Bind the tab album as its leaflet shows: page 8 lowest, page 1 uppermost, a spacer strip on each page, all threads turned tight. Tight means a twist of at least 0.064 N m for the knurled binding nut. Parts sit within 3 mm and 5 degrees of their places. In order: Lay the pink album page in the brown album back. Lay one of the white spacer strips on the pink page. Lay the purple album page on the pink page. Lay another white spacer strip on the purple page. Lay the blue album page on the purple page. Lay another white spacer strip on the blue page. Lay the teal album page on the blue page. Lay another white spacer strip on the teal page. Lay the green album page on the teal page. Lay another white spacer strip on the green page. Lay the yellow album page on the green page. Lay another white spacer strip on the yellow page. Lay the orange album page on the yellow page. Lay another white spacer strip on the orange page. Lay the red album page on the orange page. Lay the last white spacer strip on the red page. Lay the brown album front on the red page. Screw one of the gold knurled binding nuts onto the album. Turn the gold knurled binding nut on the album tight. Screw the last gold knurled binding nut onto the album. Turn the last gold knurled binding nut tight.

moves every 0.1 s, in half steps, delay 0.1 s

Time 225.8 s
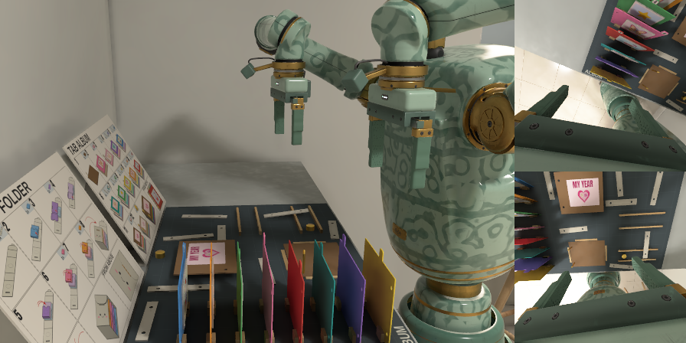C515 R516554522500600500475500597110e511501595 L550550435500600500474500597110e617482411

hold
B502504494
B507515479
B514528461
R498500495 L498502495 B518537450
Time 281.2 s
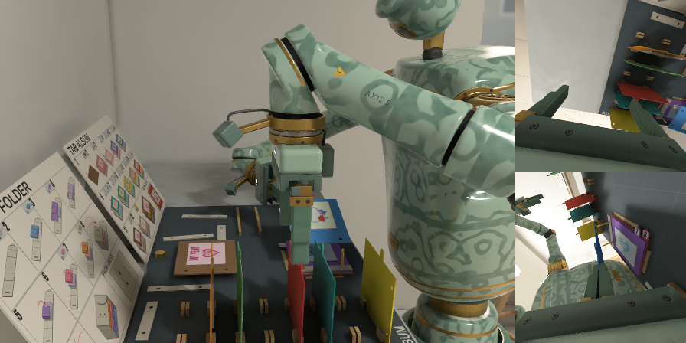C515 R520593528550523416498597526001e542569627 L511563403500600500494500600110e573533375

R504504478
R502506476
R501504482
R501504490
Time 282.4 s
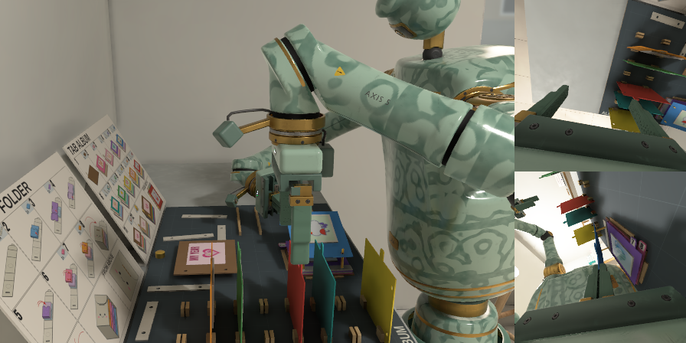C515 R521599523550523416498597526001e540572623 L511563403500600500494500600110e573533375

R502498500
R502500500
R502512500502500500500
R500524500504500500500
R500524500504498500500
R500518500
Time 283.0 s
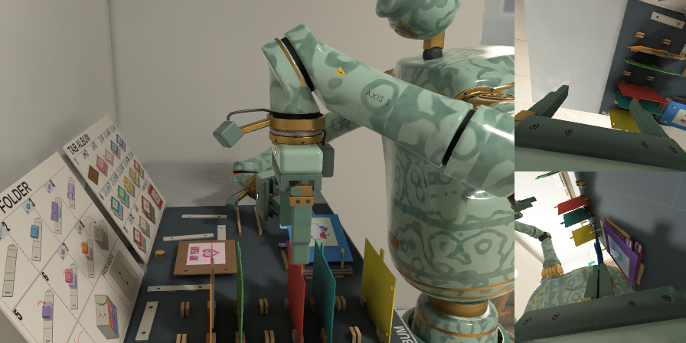C515 R521602523550525417498596528001e540573622 L511563403500600500494500600110e573533375

R502510500502500500500
R502504500
hold
hold
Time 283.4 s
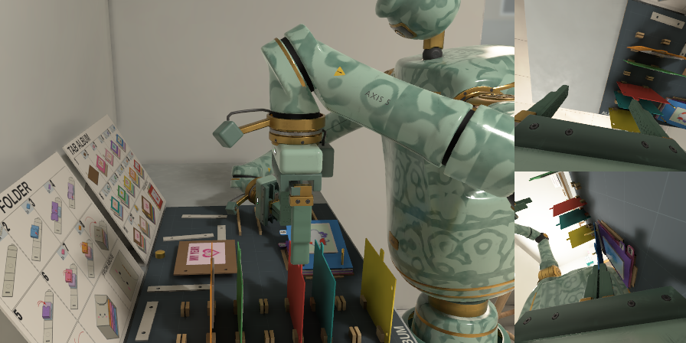C515 R521604523550526417498596529001e540573622 L511563403500600500494500600110e573533375

R500506500510504503529
R500512500522510508500
R502520500531516510500
R502522502535518511500
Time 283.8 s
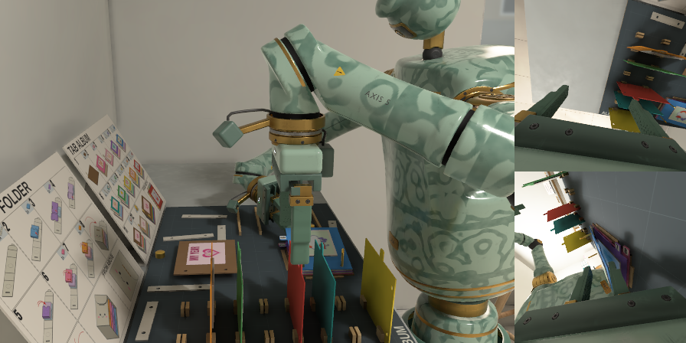C515 R521607523543539419497591541030e540570624 L511563403500600500494500600110e573533375

R501518514526512508500
R498508528514506503500
R497490540
R491472543504500502500
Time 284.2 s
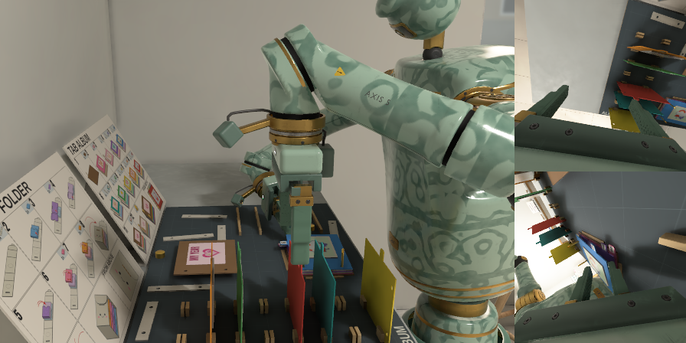C515 R520608528537550422497585553030e542566629 L511563403500600500494500600110e573533375

R461468535515500509500
R430474525531500514500
R407486514543500519500
R399498507547502521500
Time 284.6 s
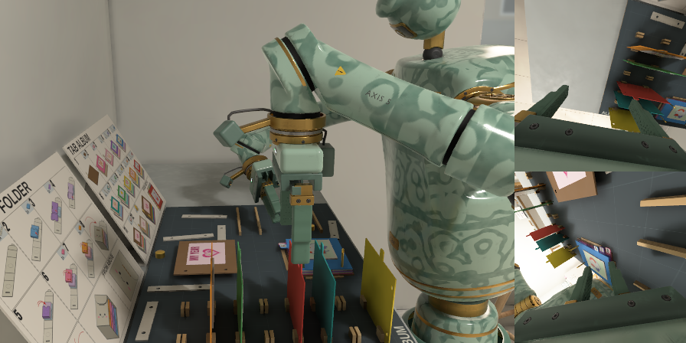C515 R508603534532567433490572568030e536558627 L511563403500600500494500600110e573533375

R395502505549502521500
R395502507549502521500
R393500507548502523500
R393500507548502523500
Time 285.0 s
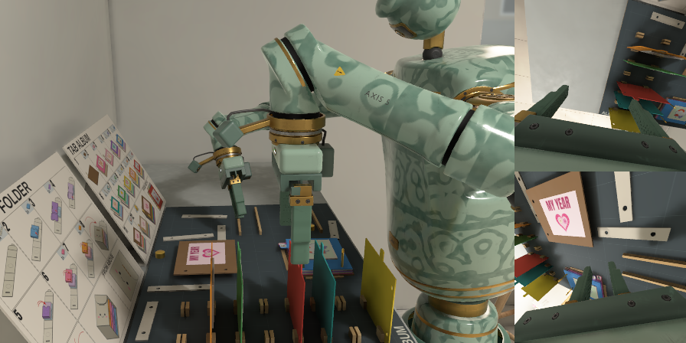C515 R482604536517592465481538590030e521550613 L511563403500600500494500600110e573533375

R393502507548502523500
R397506507546502523500
R411524506541502519500
R433544505531502516500
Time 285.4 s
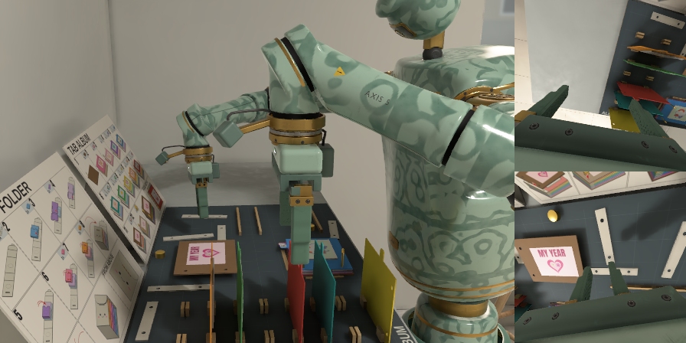C515 R462607537503600495479506598030e511544594 L511563403500600500494500600110e573533375

R464546503517500509500
R486536503508500505500
R498520500
hold
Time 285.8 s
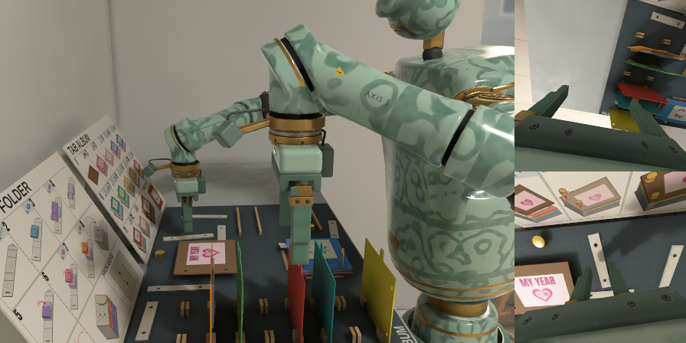C515 R459613538500600500479500598030e510547588 L511563403500600500494500600110e573533375

hold
hold
R502518502
R504534502
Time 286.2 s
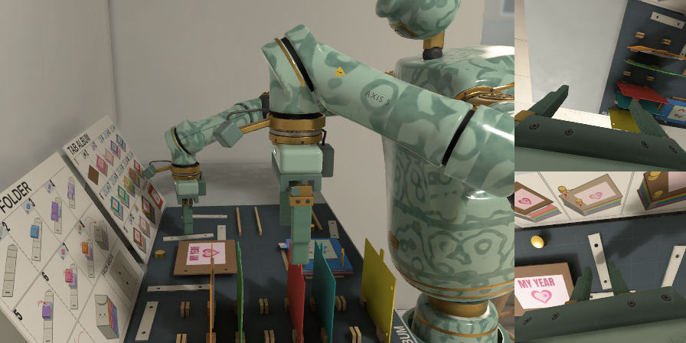C515 R459615538500600500479500598030e510548588 L511563403500600500494500600110e573533375

R504528500
R502510500
hold
hold
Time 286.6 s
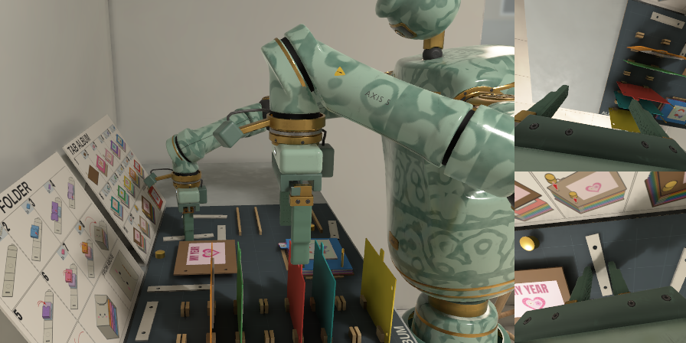C515 R459618538500600500479500598030e510550588 L511563403500600500494500600110e573533375

R500500500
R500502500
hold
hold
R500502500500500500470
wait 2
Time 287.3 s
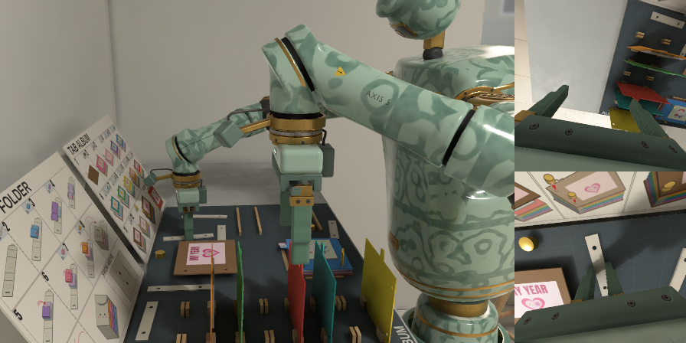C515 R459618538500600501479499598019e510550587 L511563403500600500494500600110e573533375

hold
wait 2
R504470498e499476510
R514438495
R544426479500502500500
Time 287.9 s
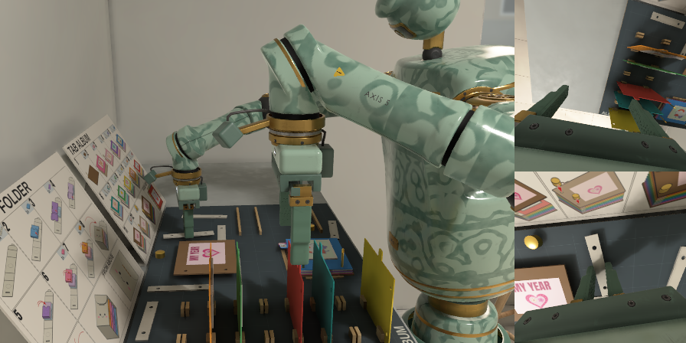C515 R460612537500600500479500598019e510546589 L511563403500600500494500600110e572533375

R579436463500504500500
R602460453500506498500
R612482448500506498500
R616492444500506498500
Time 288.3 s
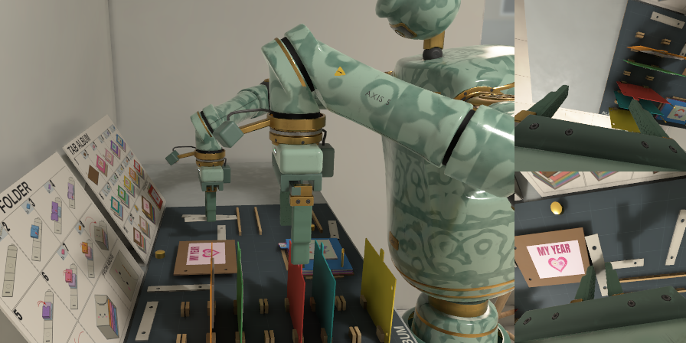C515 R479603528499600500483500599019e510538593 L511563403500600500494500600110e573533375

R618492442500506498500
R620492442500506498500
R618492442500506498500
R620494442500506498500
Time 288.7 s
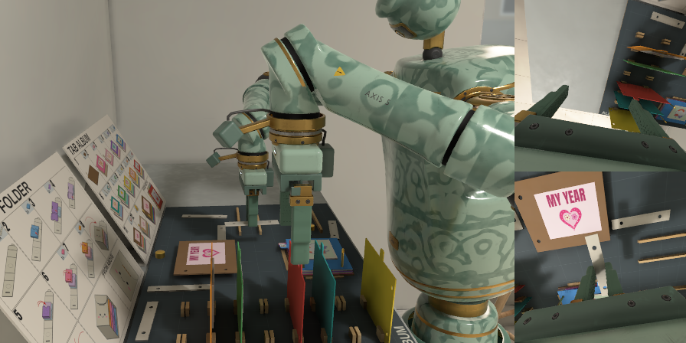C515 R503601516499600500487500599019e509534587 L511563403500600500494500600110e572533375

R616492444500506498500
R616492444500508498500
R610496448e495488423
R579506463500504498500
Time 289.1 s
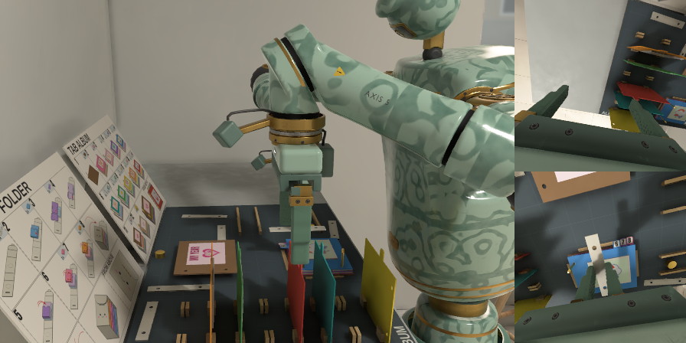C515 R527600504499600501492499600019e507529572 L511563403500600500494500600110e572533375

R546514479
R519510491
R506504496498500500500
hold
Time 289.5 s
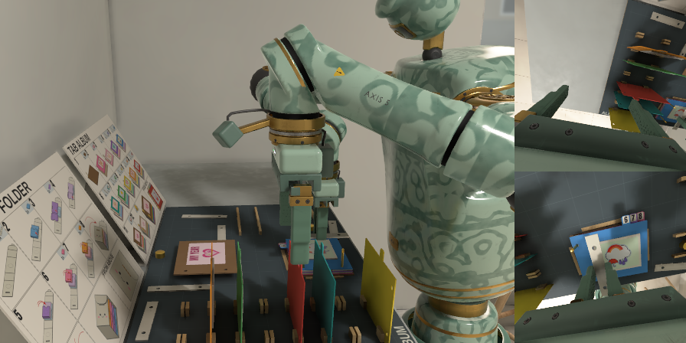C515 R533602501500600500493500600019e507530567 L511563403500600500494500600110e572533375

hold
hold
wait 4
R504500474
R505502450500502500500
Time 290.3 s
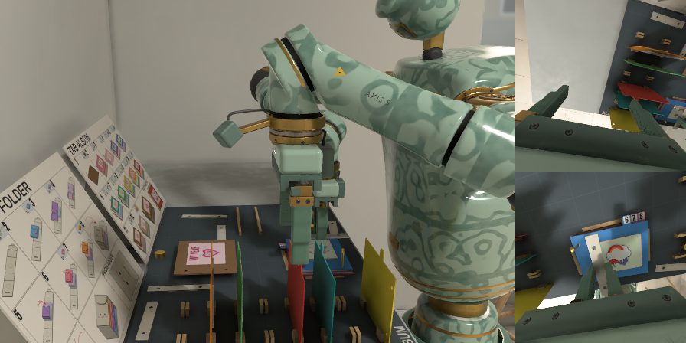C515 R533602498500600500493500600019e507530565 L511563404500600500494500600110e572533375

R506502448
R505502462
R503504480
R501506492
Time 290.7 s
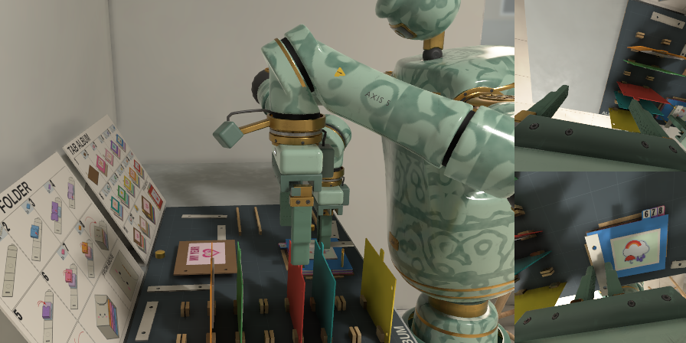C515 R534603491500600500494500600019e508531557 L511563403500600500494500600110e572533375

R500508500
R500510502
R502514502
R502516500
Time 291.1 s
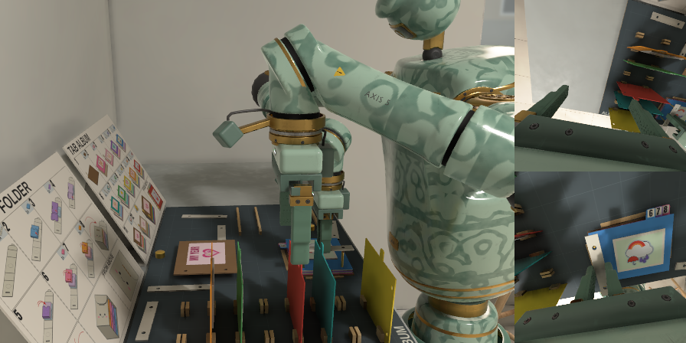C515 R533605491500600500494500600019e508532557 L511563403500600500494500600110e572533375

R502510500
R500504500
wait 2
R500498500
R500494500
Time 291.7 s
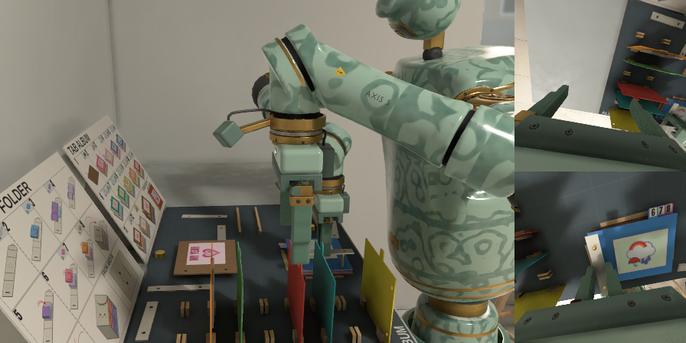C515 R534606491500600500494500600019e508533557 L511563403500600500494500600110e572533375

R502492498
R504494498
R504498498
hold
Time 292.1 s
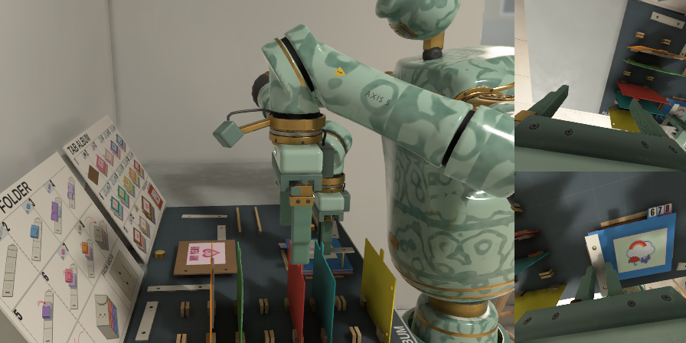C515 R534606491500600500493500600019e508532556 L511563403500600500494500600110e572533375

hold
R500500502
R500504502e500512502
R500508500
R500506500
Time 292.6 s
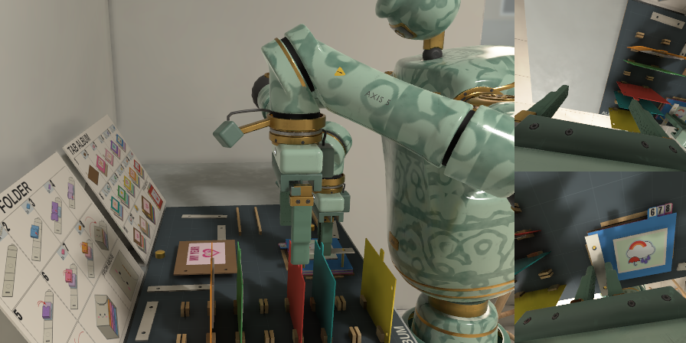C515 R534607491500600500494500600019e508534557 L511563403500600500494500600110e573533375

hold
hold
R500516500
R500532500
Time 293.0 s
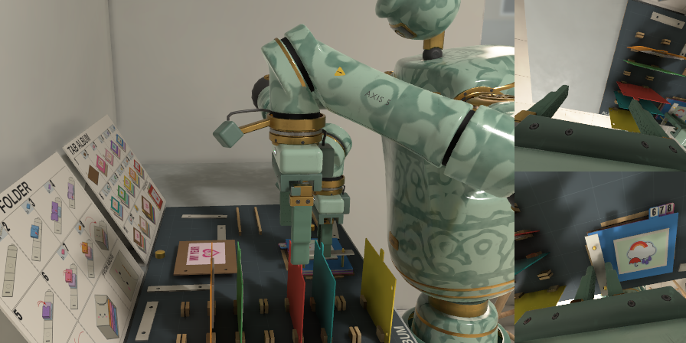C515 R534608491500600500494500600019e508535557 L511563403500600500494500600110e573533375

R502534500
R502526502
hold
R500502500
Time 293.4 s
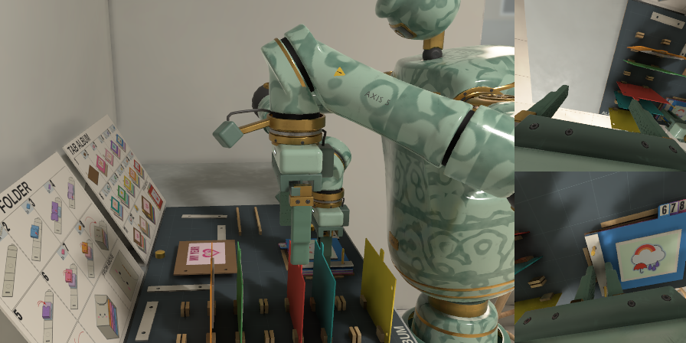C515 R534614491500600500493500600019e508539556 L511563403500600500494500600110e573533375

hold
hold
R502498500500500500510
R502498500500500500505
R502496500
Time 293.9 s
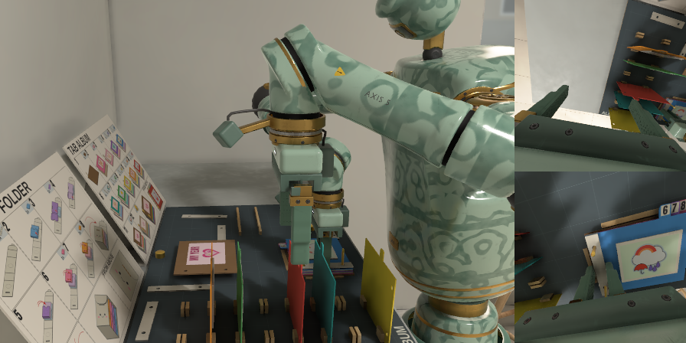C515 R534613491500600500494500600029e508539556 L511563403500600500494500600110e573533375

R500490500
R500462500
R498432500498496502500
R487428491489482511500
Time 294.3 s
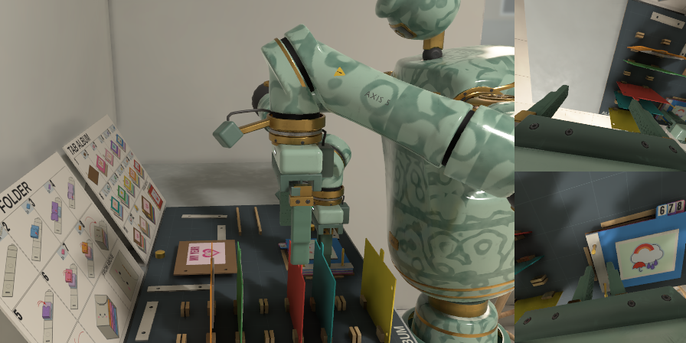C515 R534608491500600500493500600024e508533557 L511563403500600500494500600110e572533375

R475442484479468519500e496486530
R467458480474462522500e493510540
R467468478472460524500e495524542
R468472476472458524500
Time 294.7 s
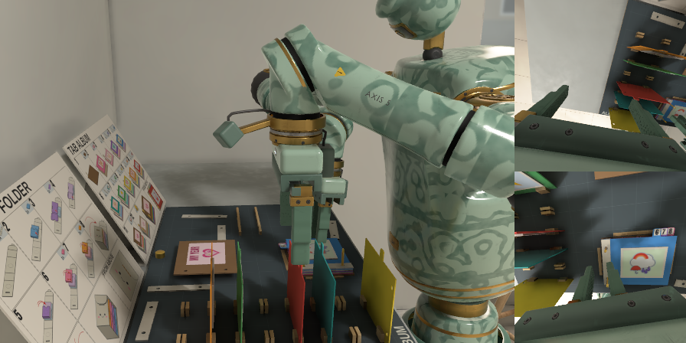C515 R528597487489598483470513595024e507533564 L511563403500600500494500600110e573533375

R469474478472458524500
R473476478472458524500
R478478476472460524500
R484482477472460524500
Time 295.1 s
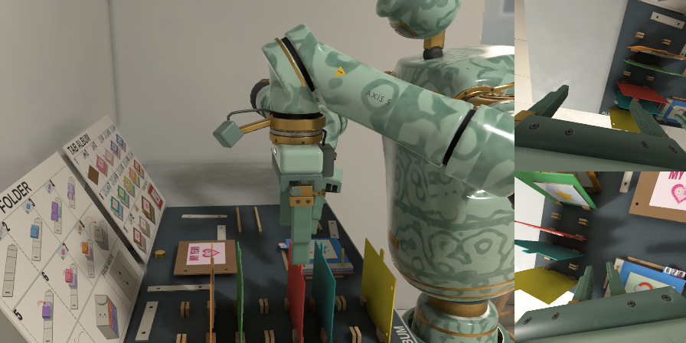C515 R522591482481589460440522577024e507541574 L511563403500600500494500600110e573533375

R491484479472458524500
R495488480470458524500
R501492480470458524500
R507494480472458524500
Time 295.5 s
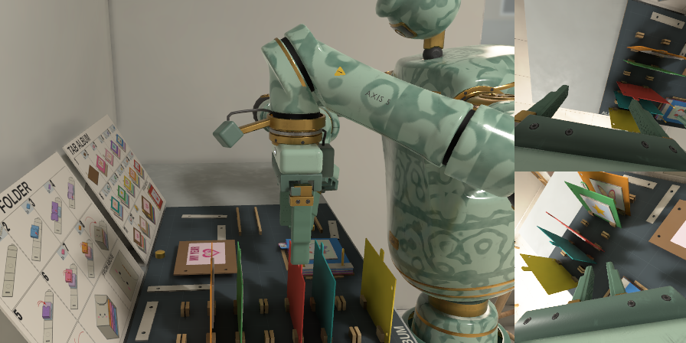C515 R520589478482575437417523551024e510553583 L511563403500600500494500600110e573533375

R513496481472458524500
R515498483472460524500
R517500483470460524500
R518502479470458524500
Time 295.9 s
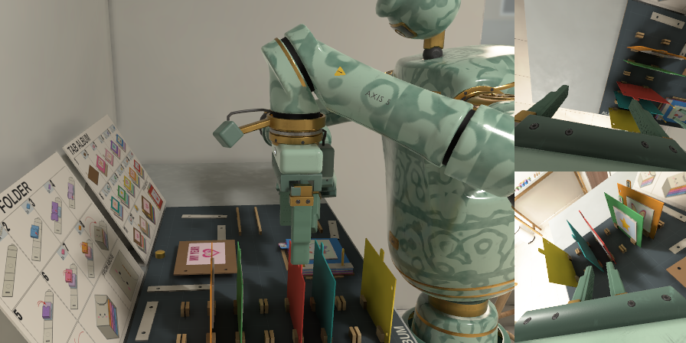C515 R522588474492559419403514519024e514561590 L511563403500600500494500600110e573533375

R518508471474460522500
R515514459481472517500
R511520453489486509500
R507518460
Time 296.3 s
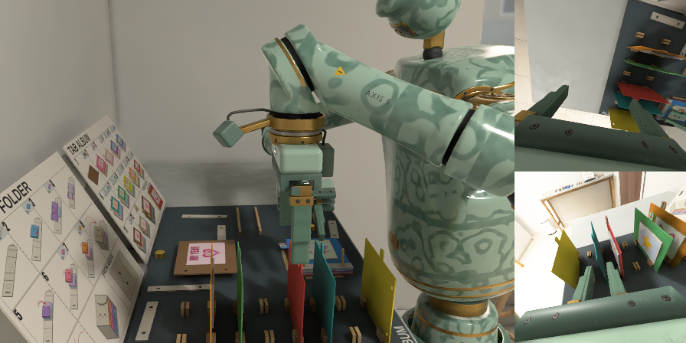C515 R526591466506545411400501494024e514564587 L511563403500600500494500600110e573533375

R504510474
R501504488500500500500
hold
hold
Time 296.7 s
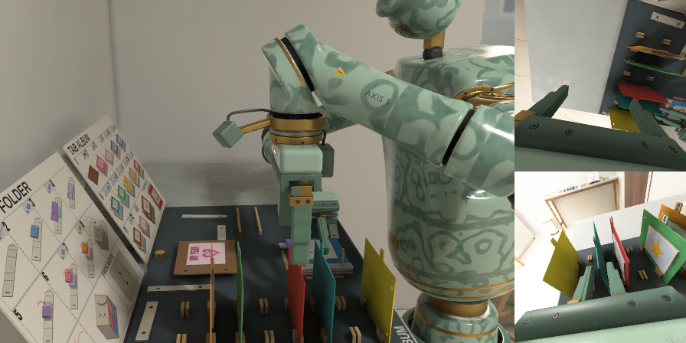C515 R526593462507544410400500493024e514565583 L511563403500600500494500600110e573533375

hold
R502500500500500500476
hold
hold
